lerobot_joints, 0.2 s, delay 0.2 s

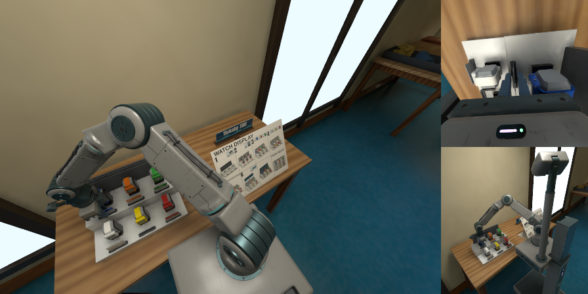R joints -22 52 38 92 -40 50 -15, 439 415 112, 0 0 -100, 100 2 0, 14. Torso joints 598. Base. Camera -7 113 788, 59 -32 -74, -47 -88 0
{"j1.pos": -22.4, "j2.pos": 52.2, "j3.pos": 38.2, "j4.pos": 92.0, "j5.pos": -40.0, "j6.pos": 50.1, "j7.pos": -15.0, "grip.pos": 13, "t1.pos": 598.1, "forward.pos": 0.0, "left.pos": 0.0, "turn_left.pos": 0.0}

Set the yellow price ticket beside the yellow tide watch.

{"j1.pos": -21.3, "j2.pos": 49.4, "j3.pos": 39.8, "j4.pos": 92.1, "j5.pos": -38.1, "j6.pos": 52.7, "j7.pos": -16.2, "grip.pos": 13, "t1.pos": 598.2, "forward.pos": 0.0, "left.pos": 0.0, "turn_left.pos": 0.0}
